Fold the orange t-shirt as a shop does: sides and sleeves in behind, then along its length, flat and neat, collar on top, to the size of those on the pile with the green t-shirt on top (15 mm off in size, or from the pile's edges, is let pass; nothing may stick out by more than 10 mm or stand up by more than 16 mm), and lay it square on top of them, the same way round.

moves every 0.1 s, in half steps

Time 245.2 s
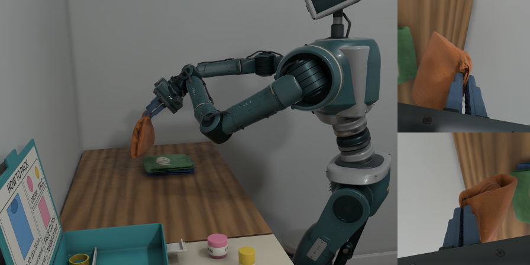C514 R447589689423562486562578508002e565550696 L450590658422563506437423496006e511585588

R492500499499500502500
L500500500
hold
hold
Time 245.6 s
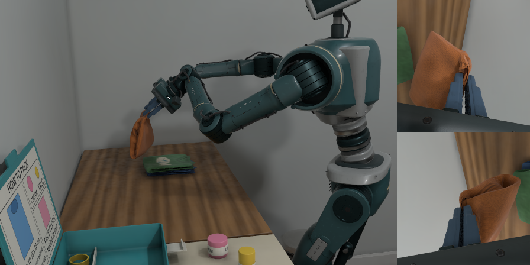C514 R446589689422562486561579508002e564551695 L449590658422562506437422496006e511584588

hold
hold
hold
hold
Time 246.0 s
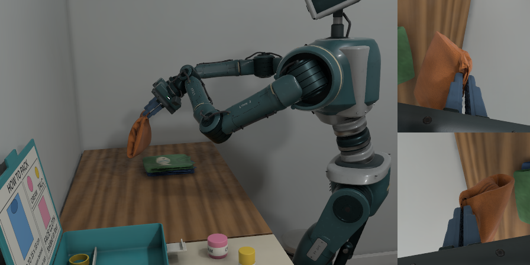C514 R446589689423562486561579508002e564551695 L449590658422562506437422496006e511584588

hold
hold
hold
hold
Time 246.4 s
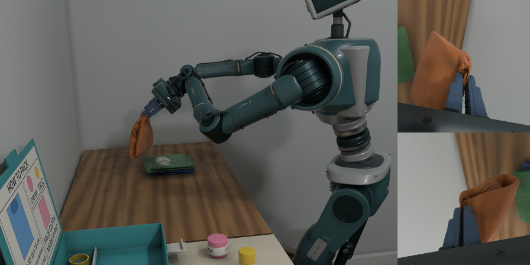C514 R446589689423562486561579508002e564551695 L449590658422562506437422496006e511584588

hold
hold
hold
hold
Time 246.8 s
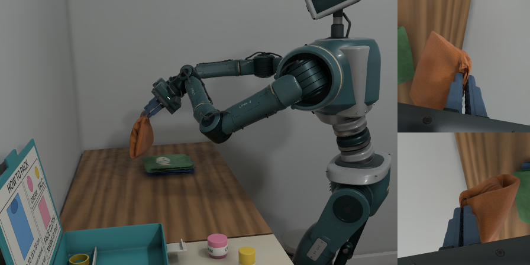C514 R446589689423562486561579508002e564551695 L449590658422562506437422496006e511584588

hold
hold
hold
hold
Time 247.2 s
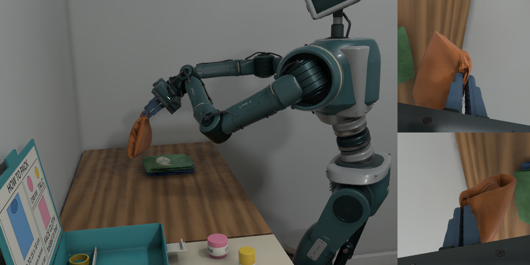C514 R446589689423562486561579508002e564551695 L449590658422562506437422496006e511584588

R489506500500500506500 L505508504500500506500
R478514502500500513500 L510516508498500510500
R473522503500500513500 L510524508498500512500
R476524502498500512500 L505524508498500512500
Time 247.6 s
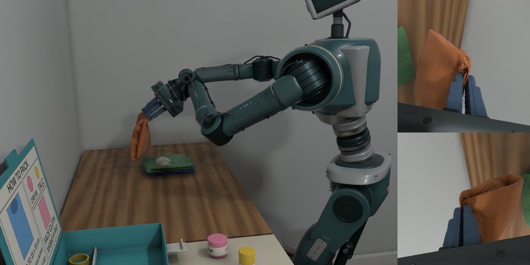C514 R443592690419557485556582508002e562555690 L451593659418557506442418497006e513587587

R481526499498500512500 L504528506498500510500
R485528501500502511500e478518434 L502530505499500508500
R493534502501502509500e486520452 L505534504499500508500
R503546497500500506500e500528494 L506538500499500508500
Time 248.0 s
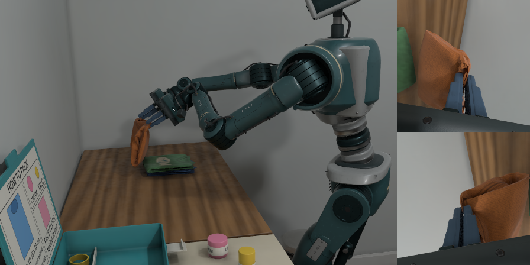C514 R440599689415550485550586507002e558559679 L452599660415552505448415498006e515590587

R509528505e519526547 L510530502500500504500
R519514505501500498500e533514578 L516516502501500498500
R533514502498500493500 L523506502500500494500
R545510504499500491500 L530506500501500492500
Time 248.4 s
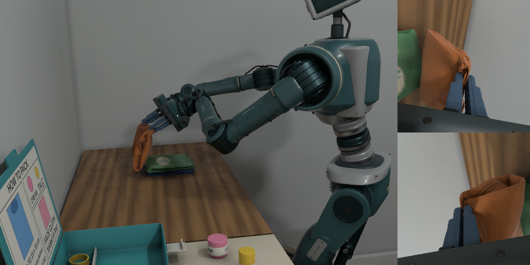C514 R443603690415550485550587507002e564563692 L455604660415552505448415498006e516593586

R554510505502500490500 L536508501501500492500
R558512504501500492500 L540512502501500492500
R556514504500500494500 L540514502
R554516505 L537516503501500498500
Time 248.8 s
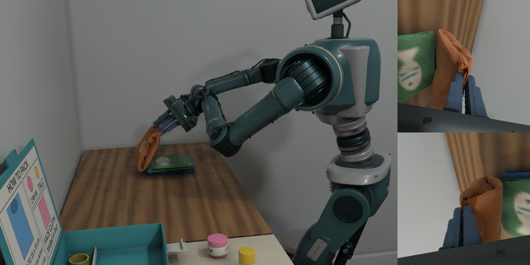C514 R455605692417555486554584507002e573557707 L463606661417556506444417497006e519596586

R552520504 L537520503
R549524505499500502500 L535522502499500502500
R545526504498500506500 L533526502498500506500
R542528501497500508500 L531528503498498510500
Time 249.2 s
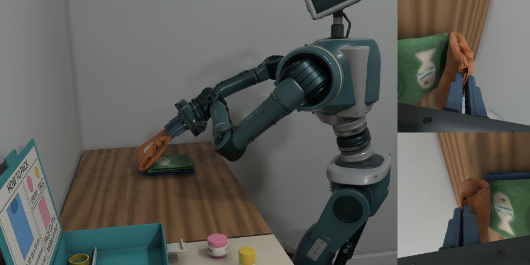C514 R465610693417554486553584507002e580556715 L471611661416555506445416498006e522599586

R539528499498498512500 L529532502500498513500
R532530501499498515500 L526532503500500513500
R527532502498500516500 L523534502497500514500
R525530503498502516500 L521532501497500514500
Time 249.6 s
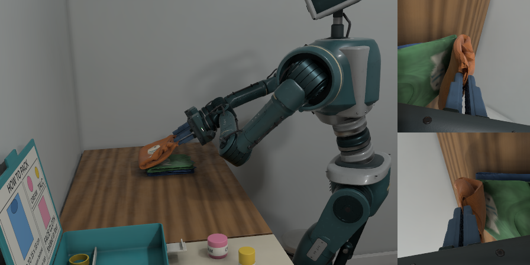C514 R473617693412545485545589506002e591570719 L476618662412546504454411498006e526603585

R522530504499500515500 L519534501499500515500
R518530504499500515500 L516532502499500515500
R514532503498500512500 L512532502498500512500e508506501
R512532502498500510500 L510532502498500510500
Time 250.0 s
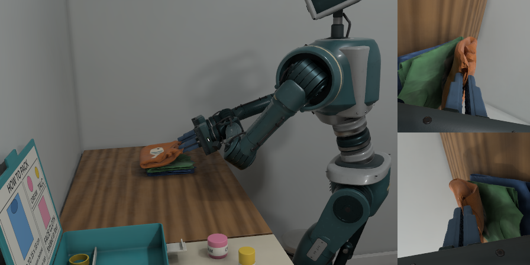C514 R477624694408536484536593505002e598584717 L480625662407537504462407499006e529605585

R510530502499500508500 L510530502499500508500
R509530499500500506500 L510530502500500506500
R508528501500500506500 L508528501
R504518501 L504518500499502502500
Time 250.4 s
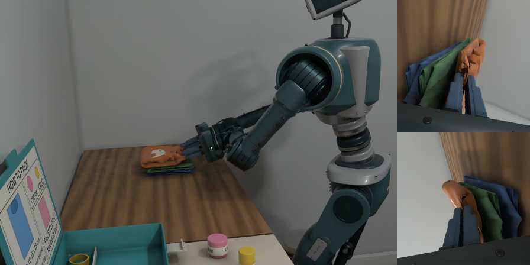C514 R479630694406531484531595505002e602591714 L482631663406533504467406500006e531607586

hold
L498500499
hold
L500500500
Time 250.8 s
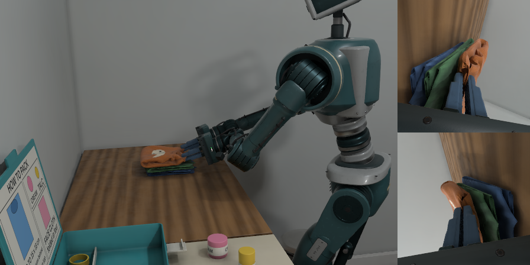C514 R479631694406531484530595505002e602592713 L482632663406533504467405500006e531607585

R504500500 L502500501
R506502500 L506502500499500502500
R508504501499500502500 L508502501
R508502501 L508502501501498503500
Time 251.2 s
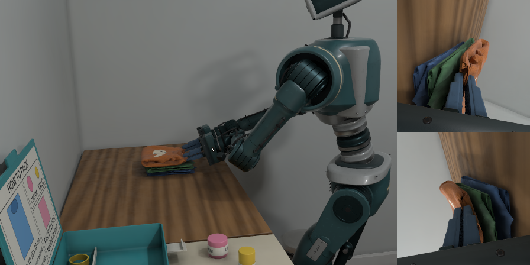C514 R481632694406530484530595504002e603593713 L483632663405532504468405500006e532607586

R510502502499500504500 L508504501500498504500
R510502502 L508504501
R510504502501500503500 L508504501
R508502501 L508504501499502502500
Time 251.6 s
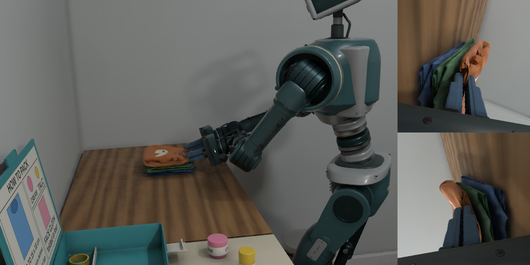C514 R483632694405528484528596505002e606595713 L485633663405530504470405500006e533608586

R507504498499500502500 L508504501
R506504500 L506504500499500502500
hold
hold
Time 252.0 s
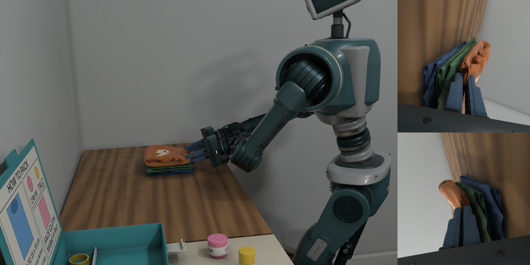C514 R484633694405528484527596504002e607596713 L486634663404529504471404501006e534608586

hold
R500500500500500500515 L500498500500500500508
R500498500500500500517 L500496500500500500516
R502496501 L500494500
R502496501 L502498501
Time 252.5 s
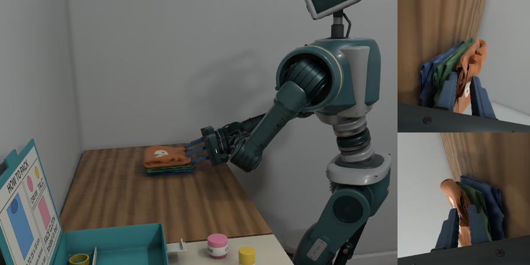C514 R484632694405528484527596504019e607596713 L486633663404529504471404500021e533608586

R502498501 L504500500
hold
R503500499 L504500500
R504500500 L504500501
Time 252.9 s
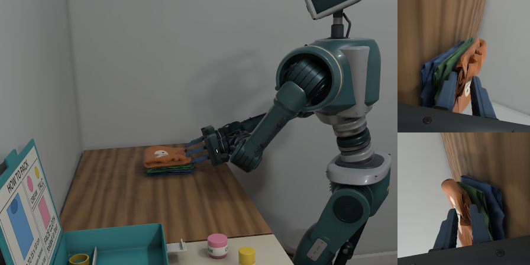C514 R484632694405528484527596504019e608596713 L487633663404529504471404501022e534608586

R508500501 L508500501
R514500503 L514500503
R518500503 L520498503
R523498502 L523498502
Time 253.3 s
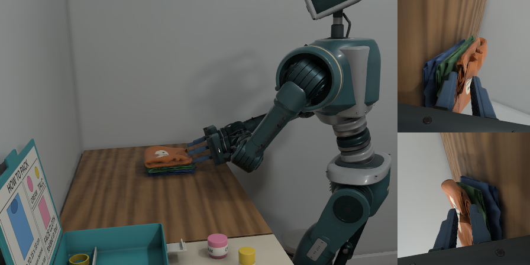C514 R487632695405528484528596504019e611596714 L489632663404529504471404501022e535609587

R525494503 L525496503
R525494503 L525494503
R523492502 L524492505
R519492501 L520492503
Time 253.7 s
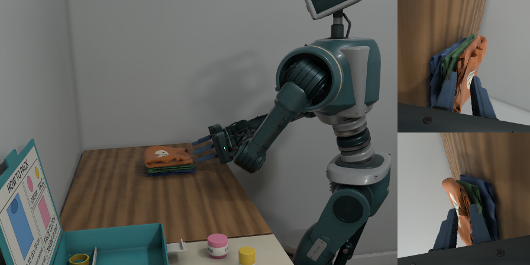C514 R492631695405528484528596504019e616596716 L495631664404529504471404501022e537610588

R510494502 L510494502
R504498501
R500500500
hold
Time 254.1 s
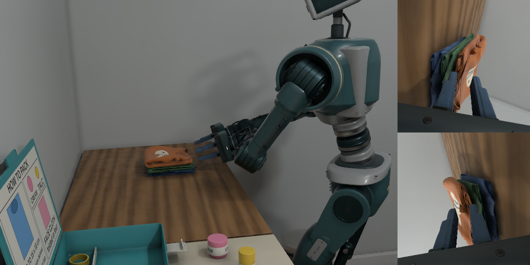C514 R494630695405528484527596504019e618596716 L496630664404529504471404501022e537610588

R498500499501502498493 L498500499500500500493
R496496500502504490500 L494496500498500493500
R494490498503508482494 L487490500497502484500
R488484498503506475496 L483484500498502476494
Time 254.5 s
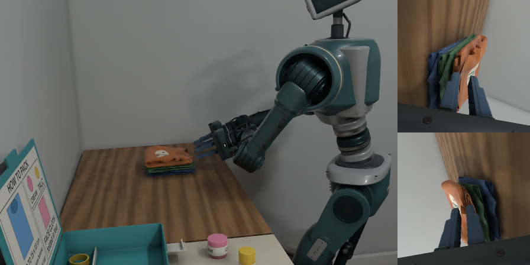C514 R493629695408537488536593504007e616594717 L494629664407537504463407502011e536609587

R483484494505502470497 L477480500498500470500
R474484497506500468497 L463478501499500468497e471480502
R464490493504500467500 L448482498499500468500
R459496495503500469500 L442490496500500472500
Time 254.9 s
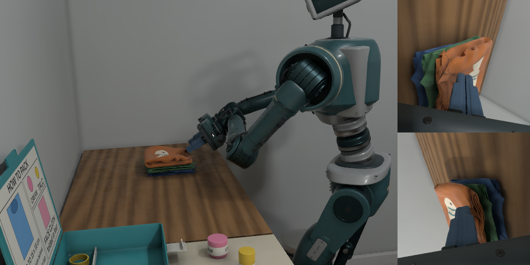C514 R486626694419557490557582506000e603580722 L485625664418558504443418503000e531606588

R463500495503498474500 L444498496500500477500
R475506497503500482500 L458506497500500483500
R488514498502500490500 L472512496500500489500
R498520499502500494500 L487524495500500494500
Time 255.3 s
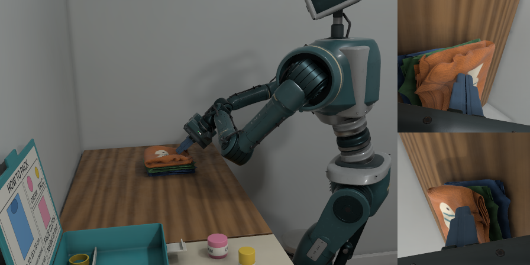C514 R481628693426567491566575508000e592573719 L477627663425566504434425503000e527603588

R504524500501500498500 L497534497
R509526499 L501534496
R512524502 L502526494
R508514501 L501514496
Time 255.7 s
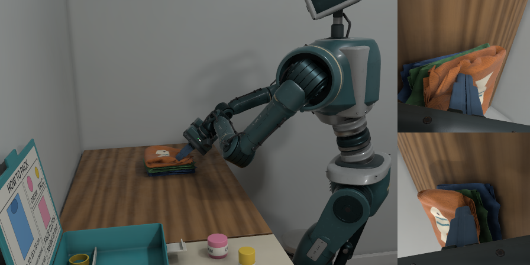C514 R483633694426567491566574508000e593575719 L477633662426567504433426503000e528604586

R504502500 L501502498
R500482500 L500482500
R493466502 L496464499
R463460501500506500500 L484460498
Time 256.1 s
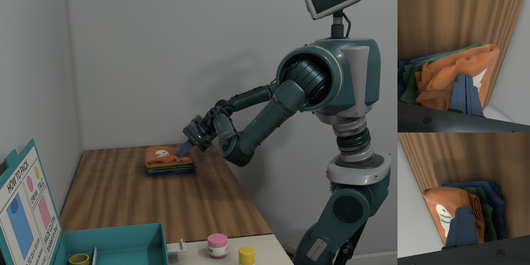C514 R482628694426567491566574508000e593574719 L477628662426567504433426503000e527604586

R431466502500512500500 L468470499
R414480502500514500500 L460486498
R420496502500512500500 L463504495
R451518499500508500500 L479522494
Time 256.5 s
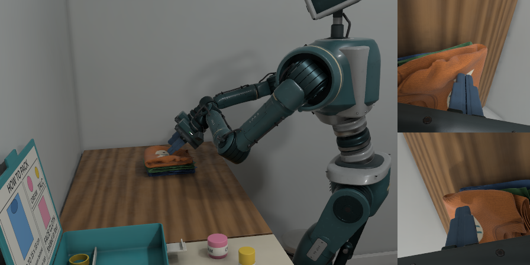C514 R465625694426567498567574501000e580572710 L469627661426567504433426503000e524601587

R484538498 L493534495
R501542496 L500536496
R502530494 L500528496
R500516496 L501516496
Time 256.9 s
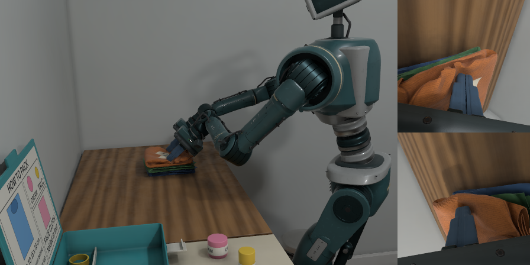C514 R465632693426567498567574501000e578576705 L469633660426567504433426503000e526603585

R498502499 L501504498
R500478500 L501482498
R496458500500502500500 L494464498
R471456502501508503500 L465466498
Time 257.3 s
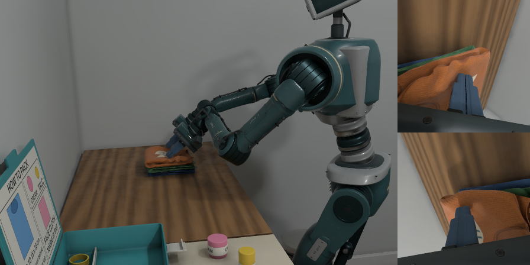C514 R464627693425567499567575500000e578574706 L468628660426567504433426503000e525602585

R450474503501514503500 L440482495
R458510499499510502500 L452508493
R484538496 L482528496
R501542496 L501532498
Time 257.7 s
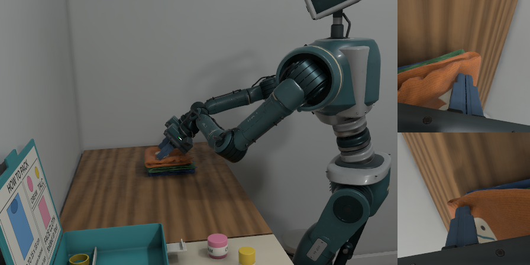C514 R457630693425566503566575496000e571574698 L460631659426567503433426503000e522600585

R501530496 L503526499
R500516496 L501514498
R501502498 L501504498
R502478501 L503484499
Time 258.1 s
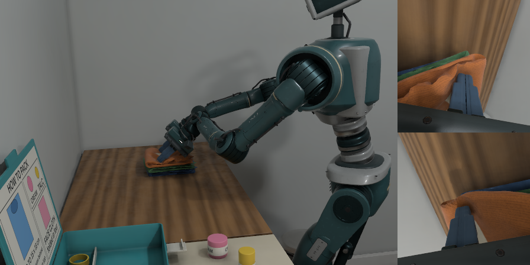C514 R458632692425566503566575496000e571576696 L460632659426567504433425503000e523600585

R496456500 L494466498
R470454502501506503500 L460466494
R451476501501510503500 L431484489
R463510497501508503500 L446510491
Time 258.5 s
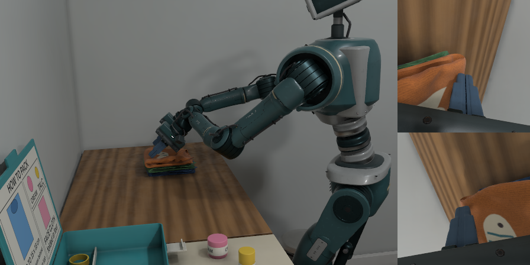C514 R451625692424565507564576494000e567572692 L450628657426567503433426503000e520597586

R488538498 L481524495
R501542498 L501528498
R500530494 L503526499
R500516494 L501516498
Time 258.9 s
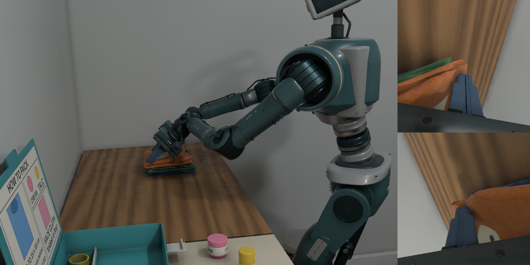C514 R451632691424564508564577493000e565575684 L450633657426567504433426503000e520597586

R501502498 L500502500
R500480500 L501484498
R501458498 L499464497
R502446490e506472541 L500446496
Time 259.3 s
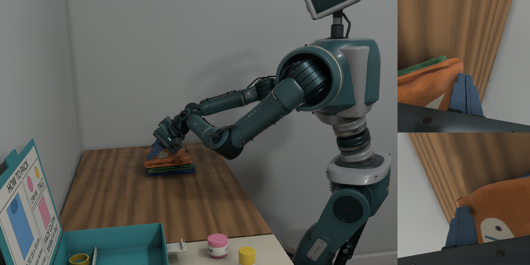C514 R451626691424564508564577493000e565574687 L450628656426567504433426503000e519597585

R504452484 L503444492e482486491
R502472488 L502466494
L499488497
hold
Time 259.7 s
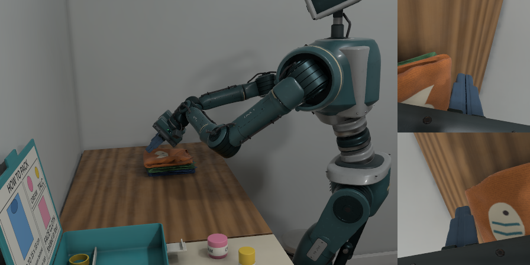C514 R451621689424564508564577493000e566570692 L450622655426567504433426503000e517595584

hold
R496502482500498500500 L506500483500516500500
R492504463500496500500 L514502467500530500500
R490508452500496500500 L516510457500536500500
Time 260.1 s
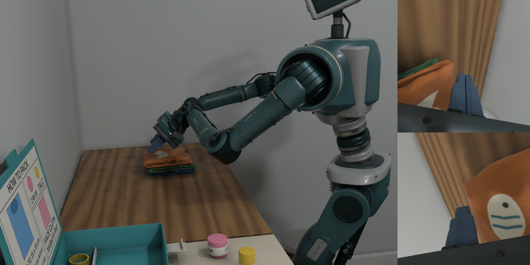C514 R450622684424564506564577495000e565570690 L452622651427567514434426512000e516598576

R490512453500496500500 L516518461500538500500
R489518460500494500500 L514528469500538500500
R491520467 L511532476500538500500
R496526477500498500500 L508538484500538500500
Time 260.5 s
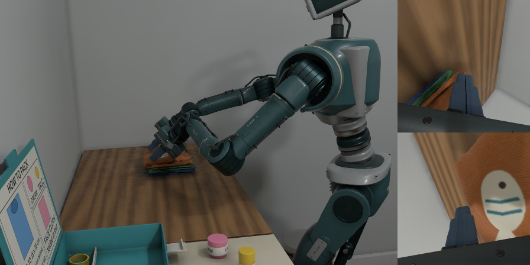C514 R448626675424564504564577497000e563572683 L455628644434567534440426530000e516600557

R499528487 L507540492500538500500
R498526493 L503542497500536500500
R499520497 L501538498500536500500
R500516500 L500538500500536500500
